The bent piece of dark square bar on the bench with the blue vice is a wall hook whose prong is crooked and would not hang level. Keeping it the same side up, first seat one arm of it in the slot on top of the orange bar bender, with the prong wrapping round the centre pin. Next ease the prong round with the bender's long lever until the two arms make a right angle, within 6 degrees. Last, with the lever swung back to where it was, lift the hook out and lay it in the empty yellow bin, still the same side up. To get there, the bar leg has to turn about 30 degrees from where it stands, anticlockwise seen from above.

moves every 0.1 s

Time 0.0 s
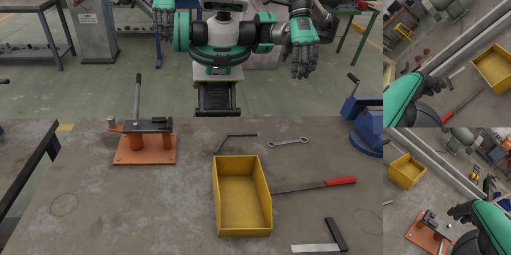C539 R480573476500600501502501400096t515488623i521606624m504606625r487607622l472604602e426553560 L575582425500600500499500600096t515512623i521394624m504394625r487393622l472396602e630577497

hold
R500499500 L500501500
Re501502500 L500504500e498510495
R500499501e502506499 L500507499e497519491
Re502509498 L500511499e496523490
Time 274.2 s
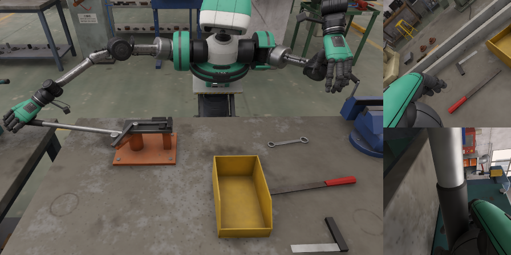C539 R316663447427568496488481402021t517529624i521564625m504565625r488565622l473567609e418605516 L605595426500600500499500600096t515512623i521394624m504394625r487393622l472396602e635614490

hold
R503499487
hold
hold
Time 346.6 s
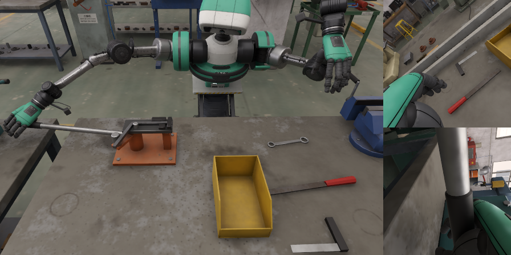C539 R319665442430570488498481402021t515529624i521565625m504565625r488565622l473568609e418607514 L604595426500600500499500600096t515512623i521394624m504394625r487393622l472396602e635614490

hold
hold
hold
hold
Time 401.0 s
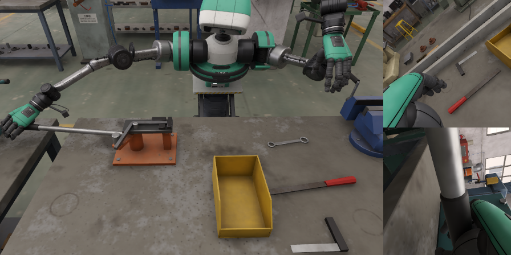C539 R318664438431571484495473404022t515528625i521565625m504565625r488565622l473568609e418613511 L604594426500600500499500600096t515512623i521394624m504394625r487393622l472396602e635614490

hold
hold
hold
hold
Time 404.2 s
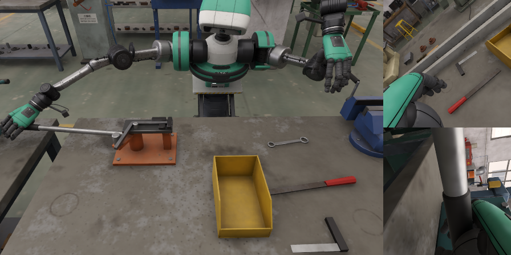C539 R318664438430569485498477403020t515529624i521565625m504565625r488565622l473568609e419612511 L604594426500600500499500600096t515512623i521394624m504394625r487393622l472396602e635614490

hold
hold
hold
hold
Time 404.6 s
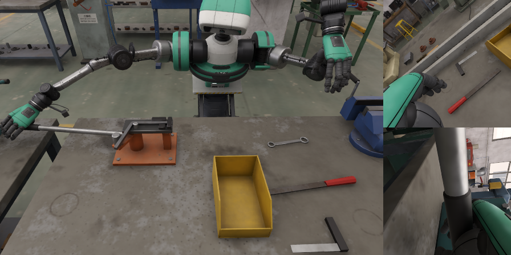C539 R318664438429569486499478402020t515529624i521565625m504565625r488565622l473568609e419612511 L604595426500600500499500600096t515512623i521394624m504394625r487393622l472396602e635614490

hold
hold
hold
hold
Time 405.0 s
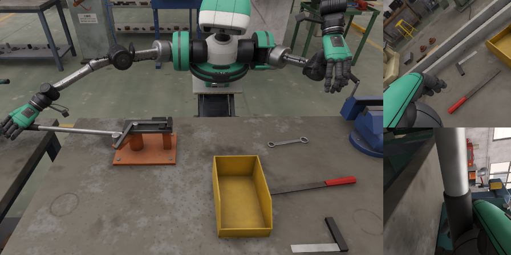C539 R318664438429569486499479402020t515529624i521565625m504565625r488565622l473568609e419612510 L604595426500600500499500600096t515512623i521394624m504394625r487393622l472396602e635614490

hold
hold
hold
hold
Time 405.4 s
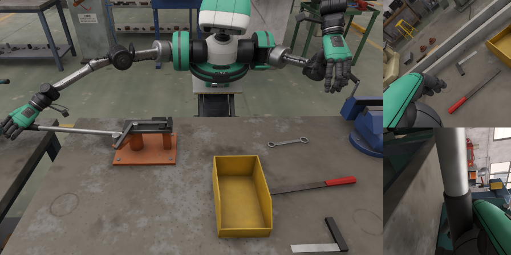C539 R318664438430569486499479402020t515529624i521565625m504565625r488565622l473568609e419612510 L604595426500600500499500600096t515512623i521394624m504394625r487393622l472396602e635614490

hold
hold
hold
hold
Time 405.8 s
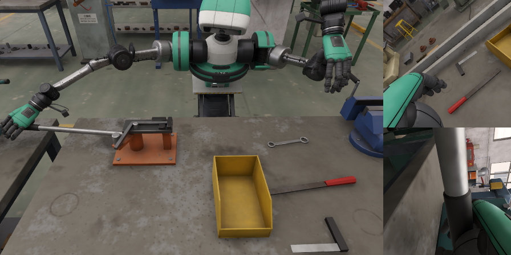C539 R318664438430570486499479402020t515529624i521565625m504565625r488565622l473568609e419612510 L604595426500600500499500600096t515512623i521394624m504394625r487393622l472396602e635614490

hold
R509499487
hold
hold
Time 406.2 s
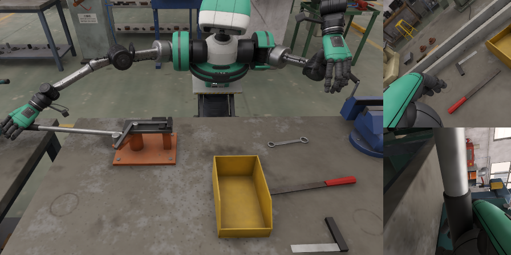C539 R318664438430570486499479402020t515530624i521565625m504565625r488565622l473568609e419612510 L604595426500600500499500600096t515512623i521394624m504394625r487393622l472396602e635614490

hold
hold
hold
hold
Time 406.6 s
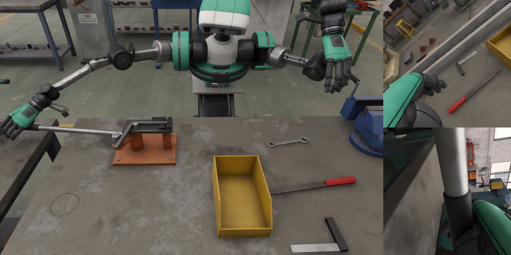C539 R318664438430570486499479402020t515530624i521565625m504565625r488565622l473568609e419612510 L604595426500600500499500600096t515512623i521394624m504394625r487393622l472396602e635614490

hold
hold
hold
hold
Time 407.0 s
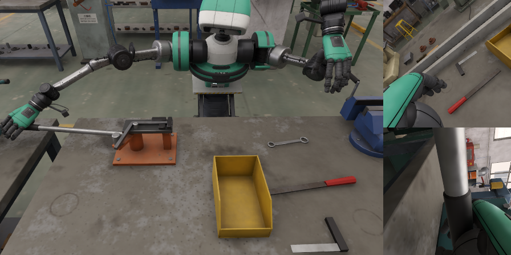C539 R318664438430570486499479402020t515530624i521565625m504565625r488565622l473568609e419612510 L604595426500600500499500600096t515512623i521394624m504394625r487393622l472396602e635614490

Rt502507499
hold
hold
hold
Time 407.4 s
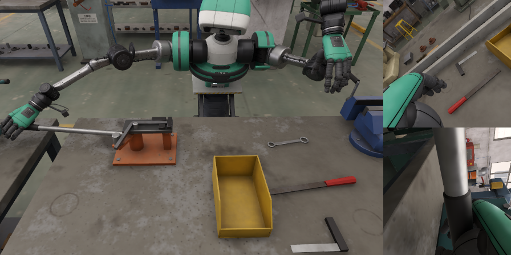C539 R318664438430570486499479402020t515530624i521565625m504565625r488565622l473568609e419612510 L604595426500600500499500600096t515512623i521394624m504394625r487393622l472396602e635614490

R509499486
hold
hold
hold
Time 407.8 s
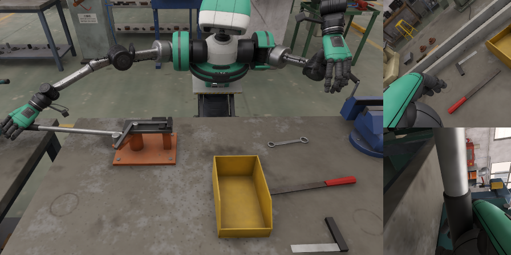C539 R318664438430570486499479402020t515530624i521565625m504565625r488565622l473568609e419612510 L604595426500600500499500600096t515512623i521394624m504394625r487393622l472396602e635614490

Rt501507500
hold
hold
Rt501508499
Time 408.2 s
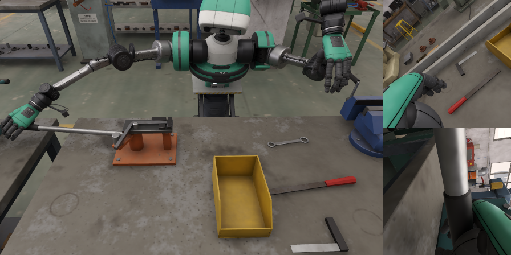C539 R318664438430570486499479402021t515528625i521565625m504565625r488565622l473568609e419612510 L604595426500600500499500600096t515512623i521394624m504394625r487393622l472396602e635614490

hold
R509499486
hold
Rt500507499
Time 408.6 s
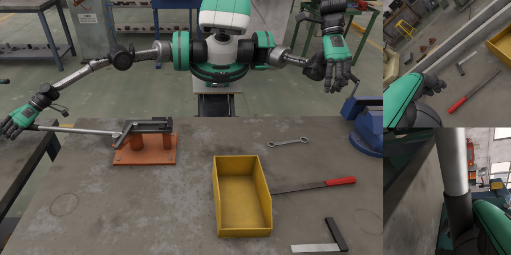C539 R318664438430570486499479402021t515529625i521565625m504565625r488565622l473568609e419612510 L604595426500600500499500600096t515512623i521394624m504394625r487393622l472396602e635614490

hold
hold
hold
hold
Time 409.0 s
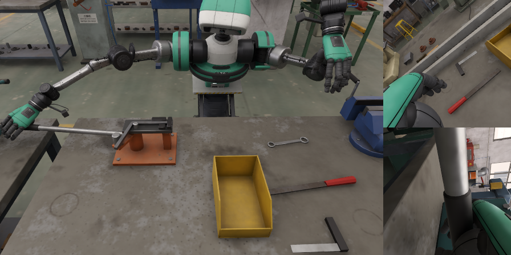C539 R318664438429569486499479402021t515529625i521565625m504565625r488565622l473568609e419612510 L604594426500600500499500600096t515512623i521394624m504394625r487393622l472396602e635614490

Rt500507498
R509499486
hold
hold
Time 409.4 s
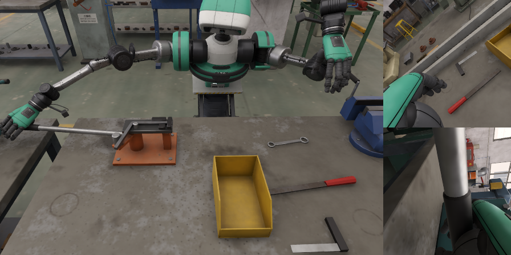C539 R318664438429569486499479402021t515529624i521565625m504565625r488565622l473568609e419613510 L604595426500600500499500600096t515512623i521394624m504394625r487393622l472396602e635614490

hold
hold
Rt501508500
hold
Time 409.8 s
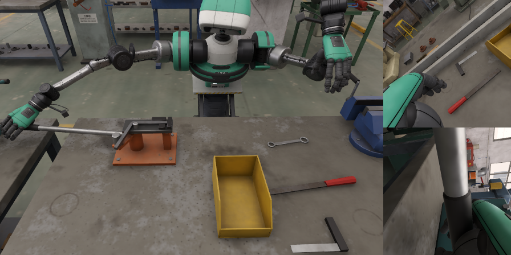C539 R318664438429569486499479402021t515529624i521565625m504565625r488565622l473568609e419613510 L604595426500600500499500600096t515512623i521394624m504394625r487393622l472396602e635614490

hold
hold
hold
hold
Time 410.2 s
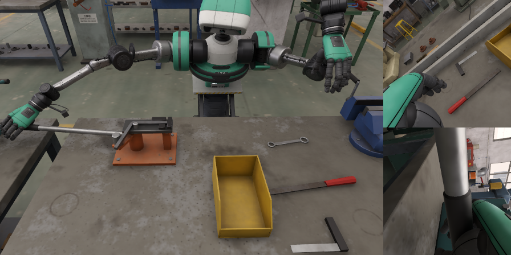C539 R318664438429569486499479402022t515528625i521565625m504565625r488565622l473568609e419613510 L604594426500600500499500600096t515512623i521394624m504394625r487393622l472396602e635614490

hold
Rt501510499
hold
hold
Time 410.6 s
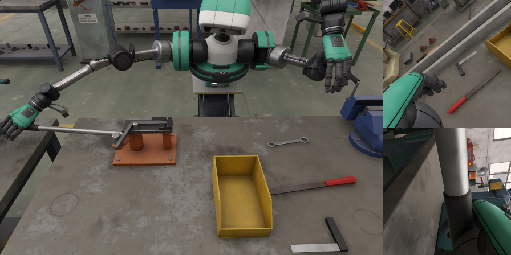C539 R318664438429569486499479402022t515528625i521565625m504565625r488565622l473568609e419613510 L604594426500600500499500600096t515512623i521394624m504394625r487393622l472396602e635614490

Rt501510498
hold
hold
hold
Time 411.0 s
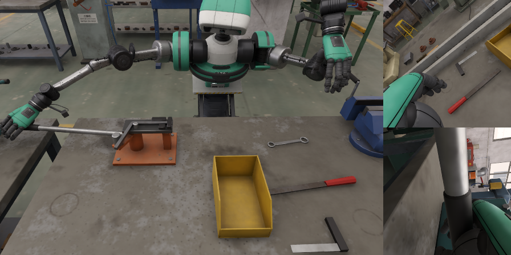C539 R318664438429569486499479402020t515530624i521565625m504565625r488565622l473568609e419613510 L604595426500600500499500600096t515512623i521394624m504394625r487393622l472396602e635614490

R509499486
hold
Rt500507499
hold
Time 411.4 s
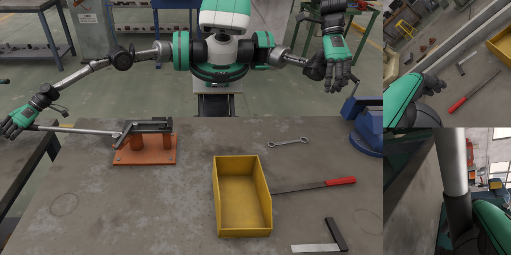C539 R318664438429569486498478402020t516530624i521565625m504565625r488565622l473568609e419613510 L604594426500600500499500600096t515512623i521394624m504394625r487393622l472396602e635614490

hold
hold
hold
Rt500507499
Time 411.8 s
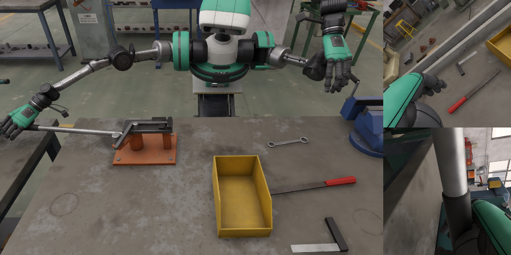C539 R318664438430570485498477403021t515529624i521565625m504565625r488565622l473568609e419613510 L604594426500600500499500600096t515512623i521394624m504394625r487393622l472396602e635614490

hold
hold
hold
hold
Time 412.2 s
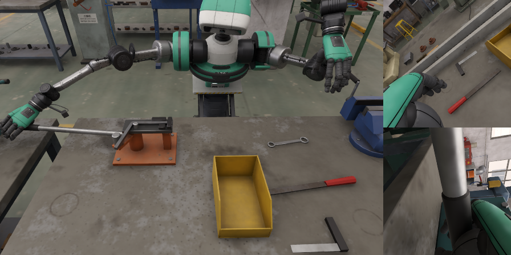C539 R318664438430570485497477403021t515528624i521565625m504565625r488565622l473568609e419613510 L604594426500600500499500600096t515512623i521394624m504394625r487393622l472396602e635614490

hold
R510500486t500508499
Rt500509499
hold
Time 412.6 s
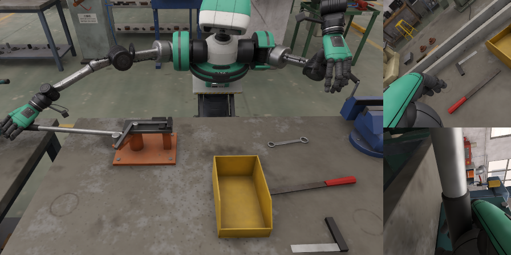C539 R318664438430570485497477403021t515528624i521565625m504565625r488565622l473568609e419613510 L604594426500600500499500600096t515512623i521394624m504394625r487393622l472396602e635614490

hold
R509499486t501510499
R510499485
hold
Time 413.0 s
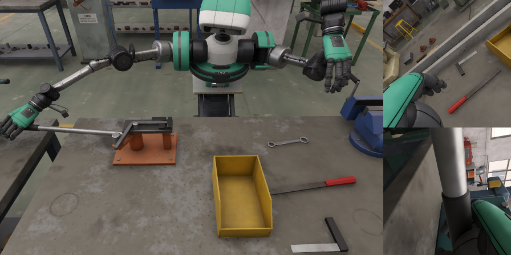C539 R318664438430570485497477403022t515528624i521565625m504565625r488565622l473568609e419613510 L604594426500600500499500600096t515512623i521394624m504394625r487393622l472396602e635614490

hold
Rt501511499
hold
hold
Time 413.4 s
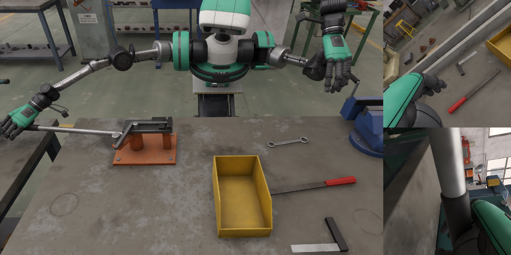C539 R318664438431570485496475403022t515528625i521565625m504565625r488565622l473568609e419613510 L604594426500600500499500600096t515512623i521394624m504394625r487393622l472396602e635614490

hold
hold
Rt501512498
hold
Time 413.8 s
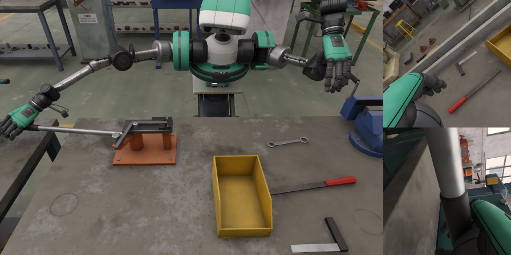C539 R318664438431571484495474404022t515528625i521565625m504565625r488565622l473568609e419613511 L604594426500600500499500600096t515512623i521394624m504394625r487393622l472396602e635614490

hold
hold
hold
Rt501510498
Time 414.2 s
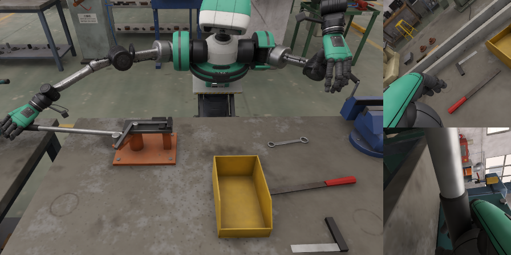C539 R318664438431571484494473404021t515529625i521565625m504565625r488565622l473568609e419613511 L604594426500600500499500600096t515512623i521394624m504394625r487393622l472396602e635614490

R511499484
hold
Rt500509499
hold
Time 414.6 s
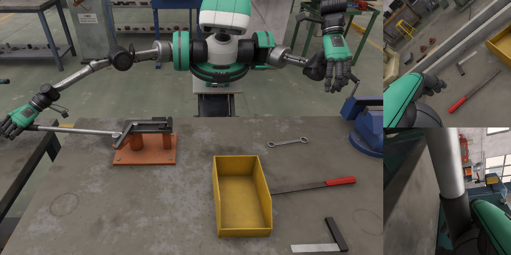C539 R318664438431571485494473404020t516530624i521565625m504565625r488565622l473568609e419614510 L604594426500600500499500600096t515512623i521394624m504394625r487393622l472396602e635614490

Rt500508499
hold
hold
hold
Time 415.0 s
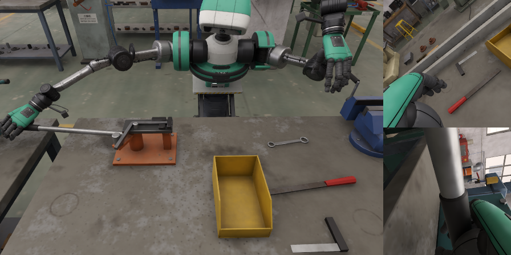C539 R318664438431571485494473404020t516529624i521565625m504565625r488565622l473568609e419614510 L604594426500600500499500600096t515512623i521394624m504394625r487393622l472396602e635614490

hold
hold
Rt500508499
hold
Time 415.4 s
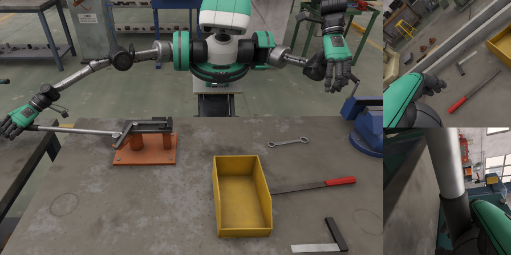C539 R318664437431571485494473404020t516529624i521565625m504565625r488565622l473568609e419614510 L604594426500600500499500600096t515512623i521394624m504394625r487393622l472396602e635614490

R511499484
hold
hold
hold
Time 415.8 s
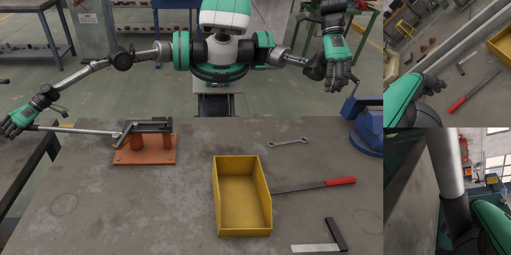C539 R318664437431571485494473404021t516529624i521565625m504565625r488565622l473568609e419614510 L604594426500600500499500600096t515512623i521394624m504394625r487393622l472396602e635614490

hold
hold
hold
hold
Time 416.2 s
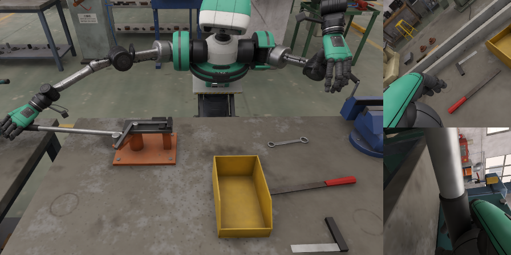C539 R318664437431571484494473404021t516529624i521565625m504565625r488565622l473568609e419614510 L604594426500600500499500600096t515512623i521394624m504394625r487393622l472396602e635614490

hold
hold
hold
hold
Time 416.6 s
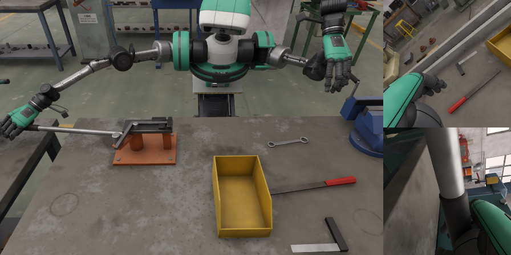C539 R318664437431571484494473404021t516529624i521565625m504565625r488565622l473568609e419614510 L604594426500600500499500600096t515512623i521394624m504394625r487393622l472396602e635614490

Rt500509499
hold
hold
hold
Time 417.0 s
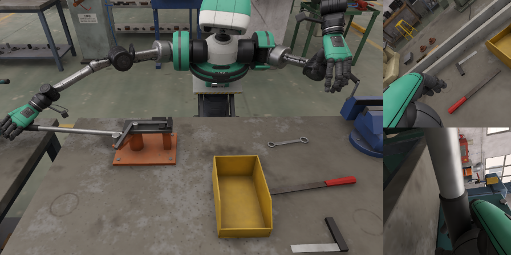C539 R318664437431571484495473404022t515528625i521565625m504565625r488565622l473568609e419614510 L604594426500600500499500600096t515512623i521394624m504394625r487393622l472396602e635614490

hold
hold
hold
hold
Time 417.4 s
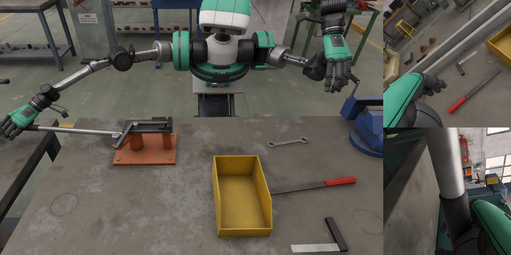C539 R318664437431571484495474404022t515528625i521565625m504565625r488565622l473568609e419614510 L604594426500600500499500600096t515512623i521394624m504394625r487393622l472396602e635614490

hold
Rt501510499
hold
hold
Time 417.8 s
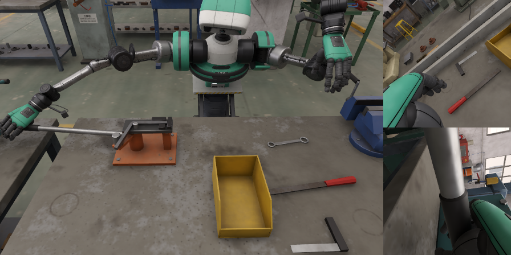C539 R318664437431571484495474404022t515528625i521565625m504565625r488565622l473568609e419614510 L604594426500600500499500600096t515512623i521394624m504394625r487393622l472396602e635614490

hold
Rt501511498
hold
hold
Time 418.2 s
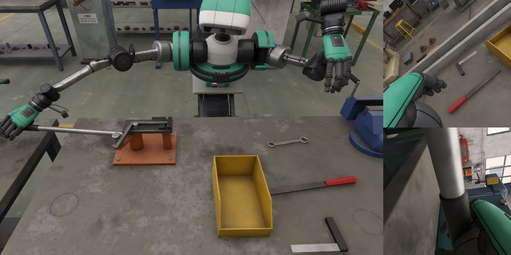C539 R318664437431571484495474404021t516529624i521565625m504565625r488565622l473568609e419614510 L604594426500600500499500600096t515512623i521394624m504394625r487393622l472396602e635614490

hold
hold
hold
Rt500509499
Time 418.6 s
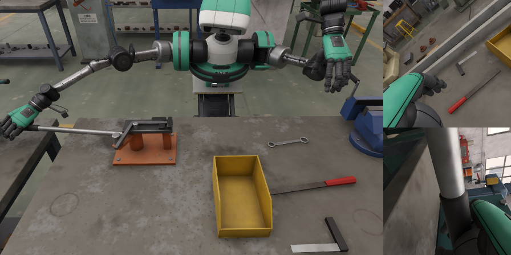C539 R318664437431571484495474404020t516530624i521565625m504565625r488565622l473568609e419614510 L604594426500600500499500600096t515512623i521394624m504394625r487393622l472396602e635614490

hold
hold
hold
hold
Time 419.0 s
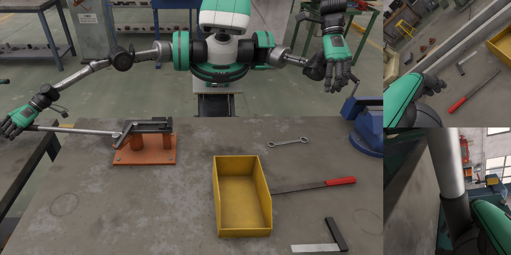C539 R318664437431571484495474404021t515529624i521565625m504565625r488565622l473568609e419614510 L604594426500600500499500600096t515512623i521394624m504394625r487393622l472396602e635614490

hold
hold
hold
hold
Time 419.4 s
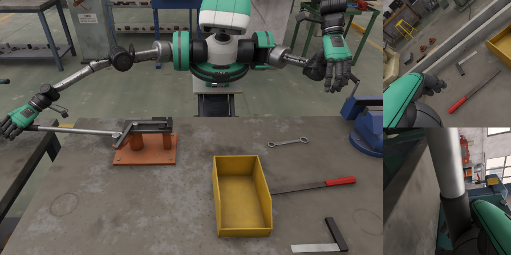C539 R318664437431570484495474404021t515529625i521565625m504565625r488565622l473568609e419614510 L604594426500600500499500600096t515512623i521394624m504394625r487393622l472396602e635614490

hold
hold
Rt500509499
hold
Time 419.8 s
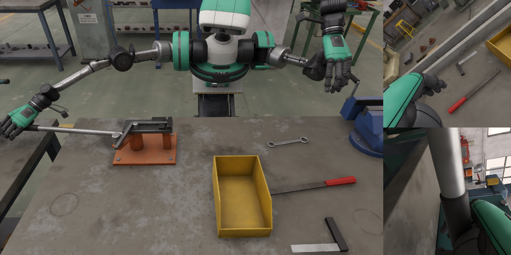C539 R318664437431570484496474403021t515529625i521565625m504565625r488565622l473568609e419614510 L604594426500600500499500600096t515512623i521394624m504394625r487393622l472396602e635614490

hold
hold
hold
hold
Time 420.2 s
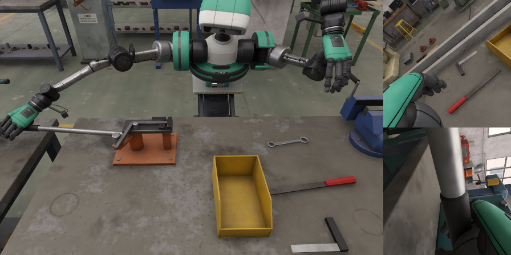C539 R318664437431570484496474403022t515528625i521565625m504565625r488565622l473568609e419614510 L604594426500600500499500600096t515512623i521394624m504394625r487393622l472396602e635614490

hold
Rt501510498
hold
hold
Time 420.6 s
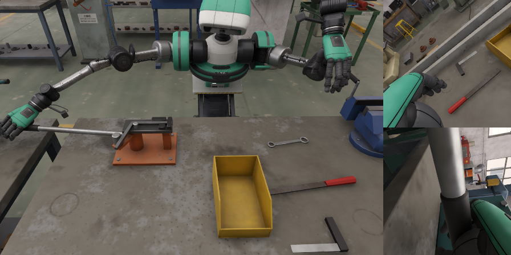C539 R318664437430570485496475403020t515529624i521565625m504565625r488565622l473568609e419614510 L604594426500600500499500600096t515512623i521394624m504394625r487393622l472396602e635614490

hold
hold
Rt500508499
hold
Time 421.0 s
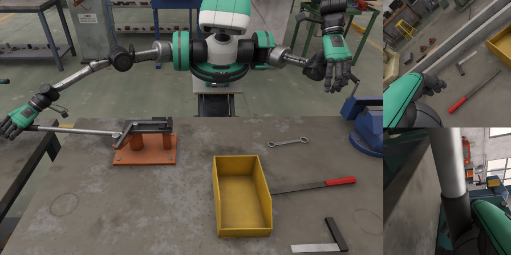C539 R318664437430570485497476403020t516530624i521565625m504565625r488565622l473568609e419614510 L604594426500600500499500600096t515512623i521394624m504394625r487393622l472396602e635614490

hold
hold
hold
hold
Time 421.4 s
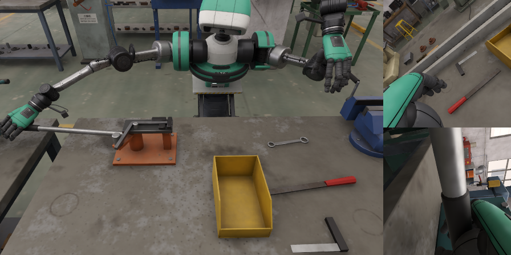C539 R318664437430570485497476403020t515529624i521565625m504565625r488565622l473568609e419614510 L604594426500600500499500600096t515512623i521394624m504394625r487393622l472396602e635614490

hold
hold
hold
R510499485
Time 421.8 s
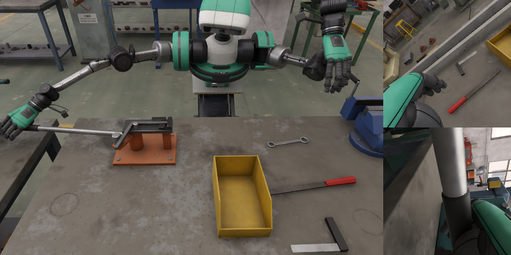C539 R318664437430569485498477403020t515529624i521565625m504565625r488565622l473568609e419614510 L604594426500600500499500600096t515512623i521394624m504394625r487393622l472396602e635614490

hold
Rt500509499
hold
hold
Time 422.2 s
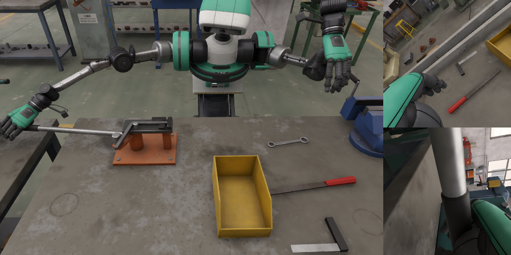C539 R318664437430570485497476403021t515529624i521565625m504565625r488565622l473568609e419614510 L604594426500600500499500600096t515512623i521394624m504394625r487393622l472396602e635614490

hold
Rt501510499
hold
hold
